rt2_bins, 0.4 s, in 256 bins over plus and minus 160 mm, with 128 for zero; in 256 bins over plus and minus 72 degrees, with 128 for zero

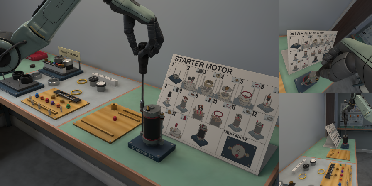R 670 144 331, -1 1 -100, 100 1 -1, 20, tips 18 46 149, 27 80 152, 5 90 151, -16 64 143. Base. Camera 764 -689 580, -10 90 -42, 99 11 -1

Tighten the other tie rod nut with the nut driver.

0 136 130 128 128 128 62 244 128 128 128 128 128 128 128 128 128 128 128 128 128 128 128
